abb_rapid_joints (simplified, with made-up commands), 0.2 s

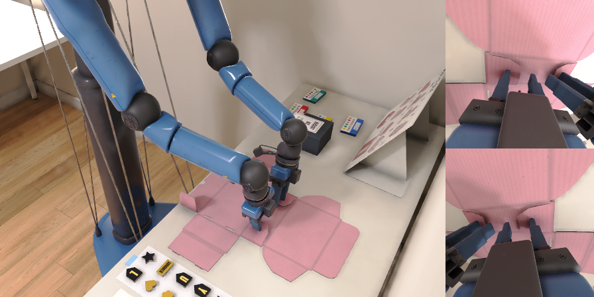R joints -12 22 55 15 -74 8, 542 -62 29, 0 26 -97, 0 -97 -26, 40. L joints -15 24 52 15 -73 11, 542 34 28, 0 -26 -97, 0 -97 26, 40. Torso joints 811. Base. Camera 893 -769 937, -43 64 -64, 83 56 0
T_ROB_R: MoveAbsJ [-11.7,21.9,55.1,15.1,-74.1,7.9], v10, fine, tool0;
T_ROB_R: g_MoveTo 39.9;
T_ROB_L: MoveAbsJ [-15.0,23.5,52.4,15.1,-72.6,11.0], v10, fine, tool0;
T_ROB_L: g_MoveTo 40.4;
Set_torso [810.9];
Set_base [0.0,0.0,0.0];

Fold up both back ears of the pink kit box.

T_ROB_R: MoveAbsJ [-11.6,21.7,56.7,14.3,-75.9,8.4], v40, fine, tool0;
T_ROB_R: g_MoveTo 40.0;
T_ROB_L: MoveAbsJ [-14.9,23.0,54.5,14.3,-74.3,11.5], v50, fine, tool0;
T_ROB_L: g_MoveTo 40.5;
Set_base [-0.1,0.1,0.0];
